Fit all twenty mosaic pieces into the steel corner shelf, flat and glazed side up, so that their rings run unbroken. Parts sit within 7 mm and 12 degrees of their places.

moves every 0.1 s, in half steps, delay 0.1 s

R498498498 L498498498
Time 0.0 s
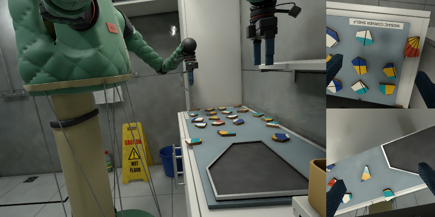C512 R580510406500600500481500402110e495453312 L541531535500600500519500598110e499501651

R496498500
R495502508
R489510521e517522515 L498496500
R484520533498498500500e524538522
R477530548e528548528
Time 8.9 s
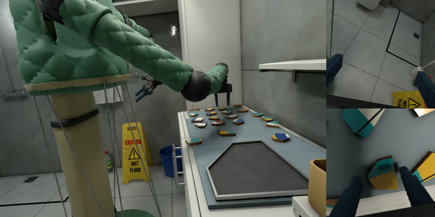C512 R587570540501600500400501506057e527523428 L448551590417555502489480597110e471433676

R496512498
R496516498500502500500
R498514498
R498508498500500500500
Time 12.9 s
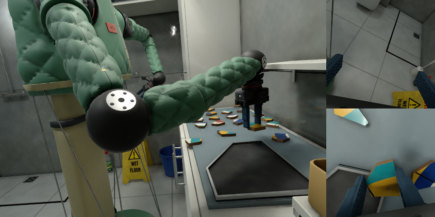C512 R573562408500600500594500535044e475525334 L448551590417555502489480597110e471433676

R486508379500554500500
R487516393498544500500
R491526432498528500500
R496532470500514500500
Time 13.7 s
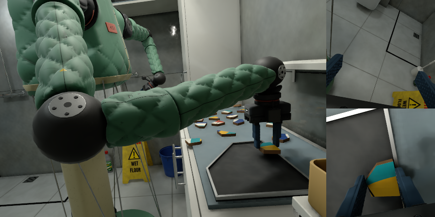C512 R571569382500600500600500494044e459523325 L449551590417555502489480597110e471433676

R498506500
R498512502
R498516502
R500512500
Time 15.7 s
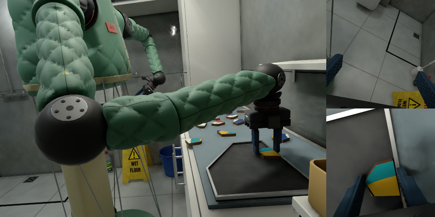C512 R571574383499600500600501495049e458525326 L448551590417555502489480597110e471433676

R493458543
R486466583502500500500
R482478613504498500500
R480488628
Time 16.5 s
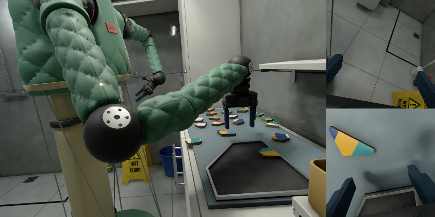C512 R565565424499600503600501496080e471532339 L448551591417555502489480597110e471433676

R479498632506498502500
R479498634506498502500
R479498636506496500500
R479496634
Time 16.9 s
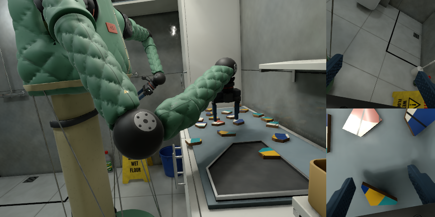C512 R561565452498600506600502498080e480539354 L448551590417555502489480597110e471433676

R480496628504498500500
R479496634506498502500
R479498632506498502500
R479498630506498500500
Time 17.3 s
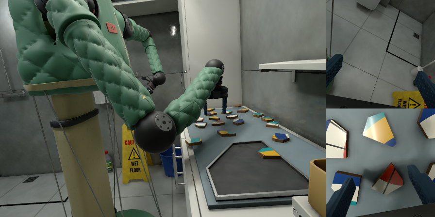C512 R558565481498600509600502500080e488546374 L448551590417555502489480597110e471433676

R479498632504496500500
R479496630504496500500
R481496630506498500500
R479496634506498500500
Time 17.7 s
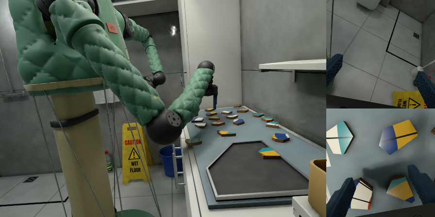C512 R554565509497599512600502502080e495549396 L448551590417555502489480597110e471433676

R481496632504498500500
R481496630504498500500
R479496632504498500500
R479496632504498500500
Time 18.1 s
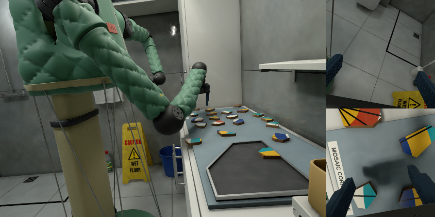C512 R550565538497599515600503503080e499550419 L448551590417555502489480597110e471433676

R480498624
R481504611504500498500
R487514575504500498500
R492520537
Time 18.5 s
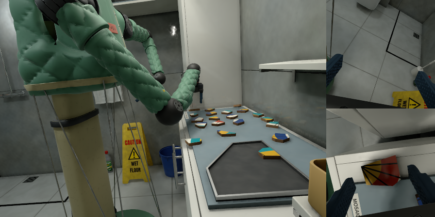C512 R546566564497599516600502504080e501548441 L448551591417555502489480597110e471433676

R497514510
hold
R498498498
hold
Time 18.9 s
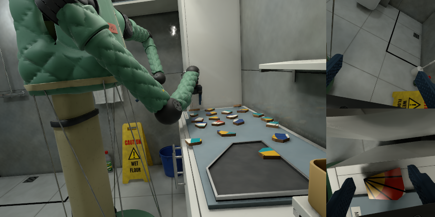C512 R546569566497599517600502504080e500548444 L448551590417555502489480597110e471433676

hold
hold
R498510498502500500500
R496524496
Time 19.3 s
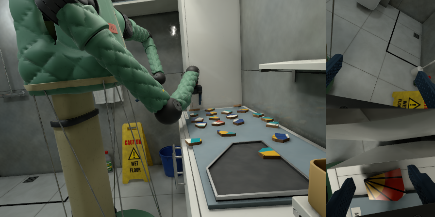C512 R546570567497598517600502504080e500548445 L448551591417555502489480597110e471433676

R496530496502500500500
R496528498
R498520500
R498512500
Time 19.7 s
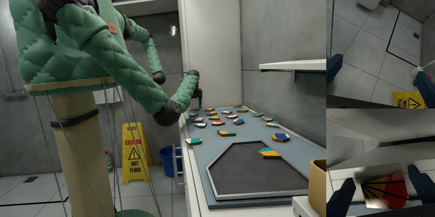C512 R546576567497598518600502504080e498549443 L448551590417555502489480597110e471433676

hold
hold
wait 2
R498496498500500500477
hold
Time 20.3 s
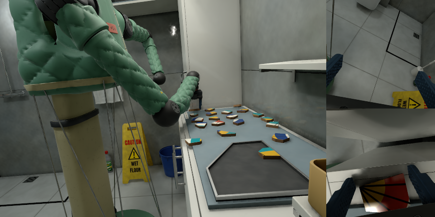C512 R546577567497598518600502504080e497550443 L448551590417555502489480597110e471433676

hold
hold
hold
hold
R498478498500498500500
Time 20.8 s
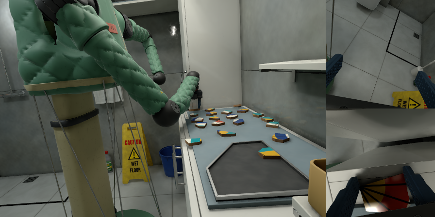C512 R546577567497598518600502504066e497549443 L448551590417555502489480597110e471433676

R497458492500496500500
R500436470498486498500
R502426442496476496500e557464454
R506442407496470496500e570454413
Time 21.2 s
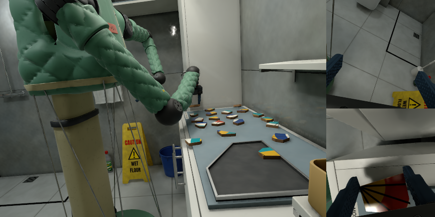C512 R546568563497598517599501512066e500548441 L448551591417555502489480597110e471433676

R510470377494464496500
R511490363492460497500
R511496359492456497500
R511498359492452497500
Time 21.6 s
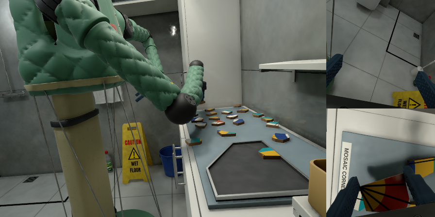C512 R548562537496599512593499538066e511541418 L449551590417555502489480597110e471433676

R511498359490450497500
R510498357490448499500
R510498357490448501500
R510498355490446501500
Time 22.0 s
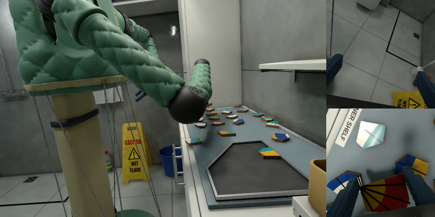C512 R550562508495600504573501569066e514532391 L448551590417555502489480597110e471433676

R510498357490444501500
R510498357490442503500
R512498357488440505500
R511496359488442505500
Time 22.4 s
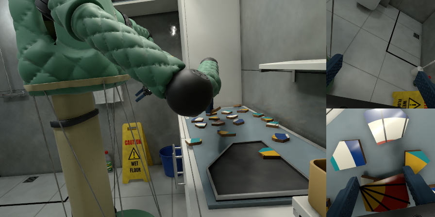C512 R553563477495600495538507592066e512520365 L448551590417555502489480597110e471433676

R511496359490442507500
R510496357491440509500
R509496361491442509500
R511496359491442511500
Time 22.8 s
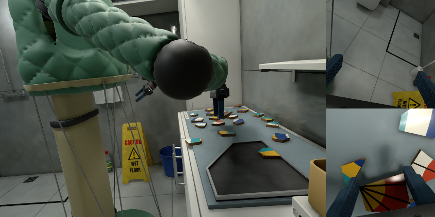C512 R556562448494599485495515599066e507505344 L448551590417555502489480597110e471433676

R511496359491442513500
R511496359491444513500
R511496359491444513500
R510496357491446515500
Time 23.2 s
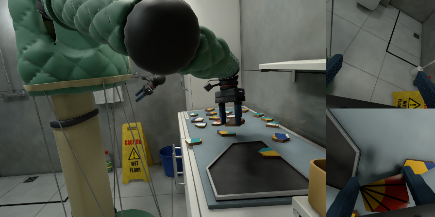C512 R558562418493597476453519586066e498491326 L448551590417555502489480597110e471433676

R511496359491448517500
R511496361491450517500e459446453
R511496363493452516500e459448457
R511496359493454516500e455452459
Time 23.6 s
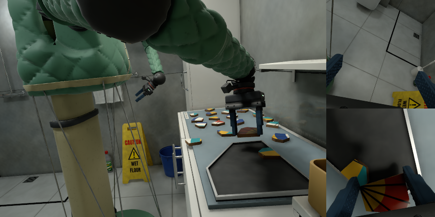C512 R561562388493594467422515561066e488479314 L448551590417555502489480597110e471432676

R509496361493456516500e455458463
R509494359493458515500
R509498361493462515500e454480473
R509504367493466515500e458490479
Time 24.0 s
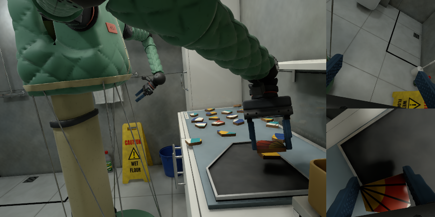C512 R564562358493592461406507533066e477469305 L448551590417555502489480597110e471432676

R508516379495470514500e473490486
R507526421497480508500e492500497
R504534464498490504500
R500524494
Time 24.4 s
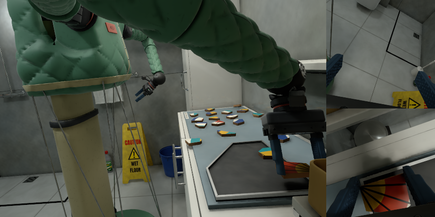C512 R566566337493590457401500516066e470467301 L448551590417555502489480597110e471432676

R498508500
hold
hold
hold
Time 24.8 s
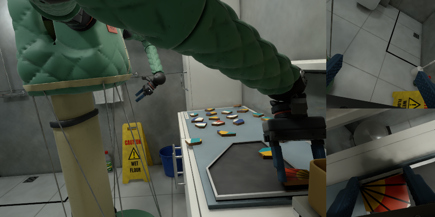C512 R565569337493590456401499515066e470468302 L448551590417555502489480597110e471432676

hold
hold
R500498500
hold
R498498500
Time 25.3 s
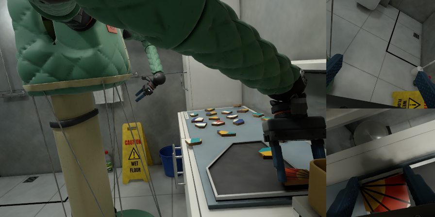C512 R566569337493590456401499515066e470468302 L448551590417555502489480597110e471432676

hold
hold
R498504498
R498510498500500498500
R498512498
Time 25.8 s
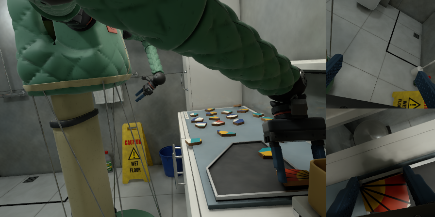C512 R566570337493590456401499515066e470469302 L448551590417555502489480597110e471432676

R498510498
R496508500
R496506500
hold
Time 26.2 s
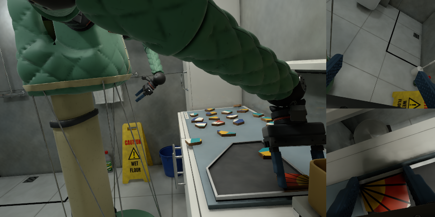C512 R566572337493590456401500515066e470470302 L448551590417555502489480597110e471432676

hold
hold
R498498498502500500510
R498498498502500500505
hold
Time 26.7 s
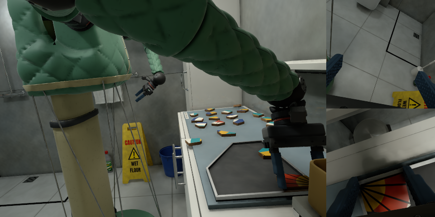C512 R566573337493590457401500515066e470470302 L448551590417555502489480597110e471432676

R498498500
hold
hold
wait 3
R498480500500500500509
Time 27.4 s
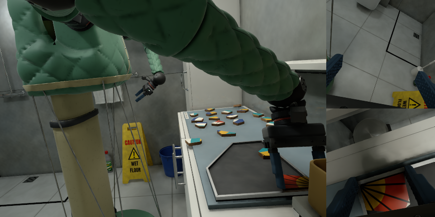C512 R566573337493590457401500515071e470470302 L448551590417555502489480597110e471432676

R497464508
R495458544500498500500
R492464587502492502500
R496478619506482504500
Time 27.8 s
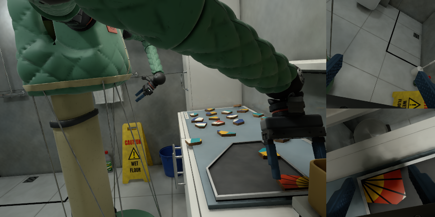C512 R565567341494590457401500514080e470469302 L448551590417555502489480597110e471432676

R501492632508472505500e560510530
R513498639511462507500
R525498639513456507500
R533500638515452507500
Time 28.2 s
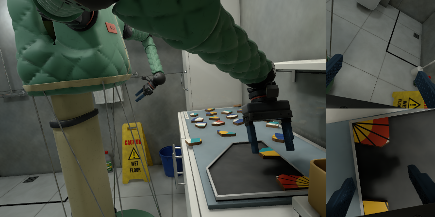C512 R566565368498592461400496495080e481470307 L448551590417555502489480597110e471433676

R539500634513450507500
R541498630512448505500
R541498634512446503500
R541498632510444501500
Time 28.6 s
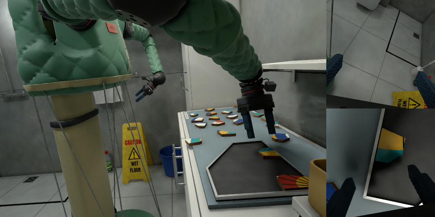C512 R575565397506595470409493458080e497474318 L448551590417555502489480597110e471432676

R541498634510442501500e579506571
R541498634508442499500e579504577
R541498632506444498500
R541496634506446496500
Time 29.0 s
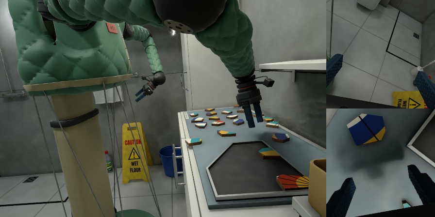C512 R584565426515597481435495425080e513475332 L448551590417555502489480597110e471433676

R543494633506446494500
R543496629504450494500
R545498629502452494500
R554498625501458492500
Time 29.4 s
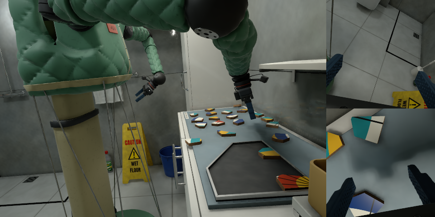C512 R594565455523597492469499405080e527476350 L448551590417555502489480597110e471433676

R564496620501462492500
R569498606500474494500
R570502589500486496500
R550512557502494498500
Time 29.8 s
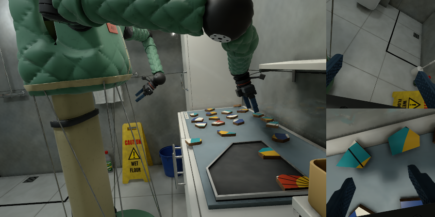C512 R607566481529596498496500400080e539477372 L448551590417555502489480597110e471433676

R524520526
R506516506
hold
R498498496
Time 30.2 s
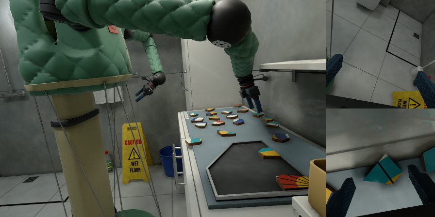C512 R615569489529596500499500400080e542479381 L448551590417555502489480597110e471433676

hold
hold
R498506498
R498514496498502500500
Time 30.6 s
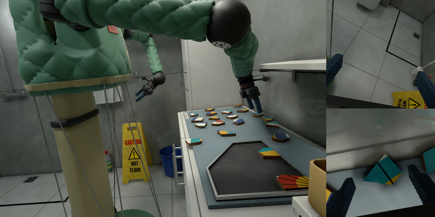C512 R615569489530596500498500400080e542479382 L448551590417555502489480597110e471433676

R498518496
R498516498
R498512498
R498506498
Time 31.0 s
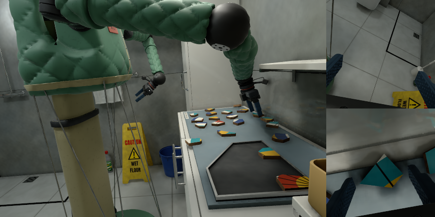C512 R615574489529596499498499400080e542481383 L448551590417555502489480597110e471433676

hold
hold
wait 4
R496496498
hold
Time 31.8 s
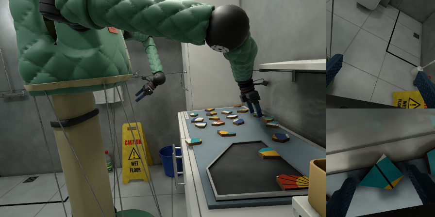C512 R615575489529596499498499400080e542482383 L448551590417555502489480597110e471433676

hold
R498496498
R498496498500500500478
hold
hold
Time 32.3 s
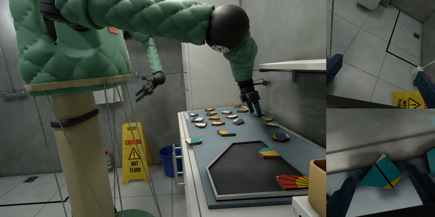C512 R615575489529596499498499400079e542482383 L448551590417555502489480597110e471433676

hold
hold
hold
R498480498
R496460494502504500500
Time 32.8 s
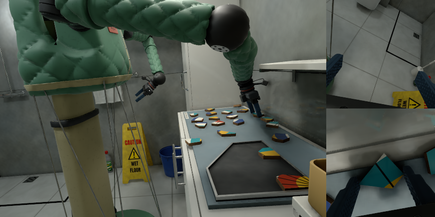C512 R614574489529596499498499400067e542482383 L448551590417555502489480597110e471433676

R482442473508522501500
R464440444514540505500
R446456415518554507500
R435478396521566509500
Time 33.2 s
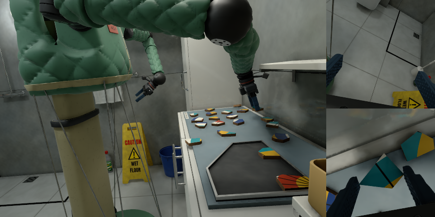C512 R610563481527596500477506403067e540478374 L448551590417555502489480597110e471433676

R430494388523572512500
R433498394523574512500
R435502398519576513500
R440500406517574513500
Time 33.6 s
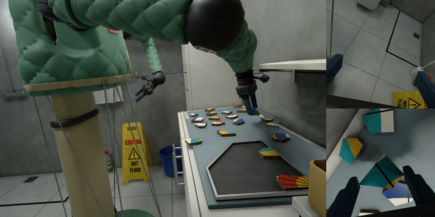C512 R596562459521598503431517430067e525483351 L448551590417555502489480597110e471433676

R440500406517578515500
R440500408515578515500
R442498410513576515500
R444498412513576515500
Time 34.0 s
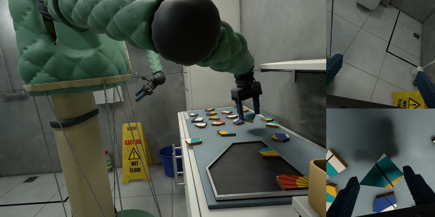C512 R583562439513599505403513481067e509488334 L448551590417555502489480597110e471432676

R446498413511574515500
R446498415509576517500
R444498416509578517500
R444498416507576518500
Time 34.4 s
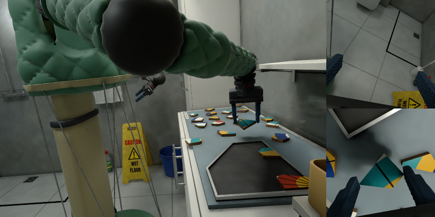C512 R572562421504600509407501537067e492491321 L448551590417555502489480597110e471432676

R444498414505574518500
R444498414503574520500e433484458
R444500412501576522500
R444498414501574520500
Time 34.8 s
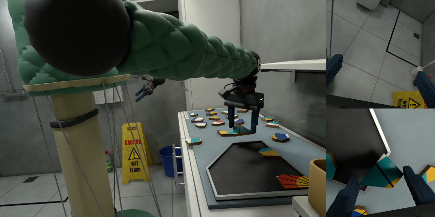C512 R560562403497599512442488580067e474489310 L448551590417555502489480597110e471432676

R440498408499576520500
R439496404497576522500
R439498404495574522500
R435498396495576522500
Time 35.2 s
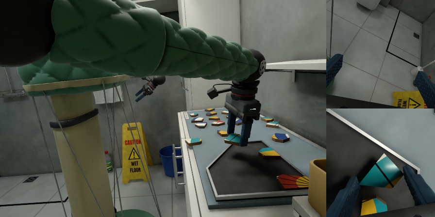C512 R548562383489598515496484599067e457484302 L448551590417555502489480597110e471432676

R431498392493574522500
R431500392493568522500e428450473
R435506394493562522500e434456478
R442514406493552518500e445468486
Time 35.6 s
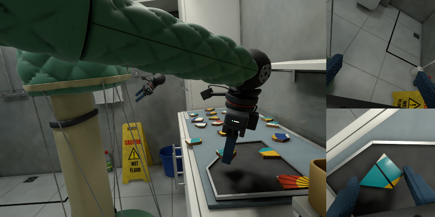C512 R534562360482597519549492587067e439474294 L448551590417555502489480597110e471433676

R460528439495534512500
R484532475496514504500
R496522496498504502500
hold
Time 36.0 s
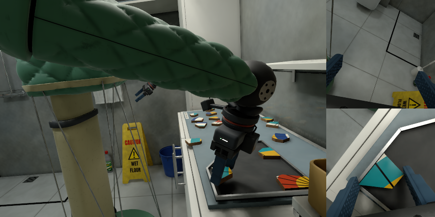C512 R527568349478596520566499575067e431470293 L448551590417555502489480597110e471433676

R498498502
hold
hold
hold
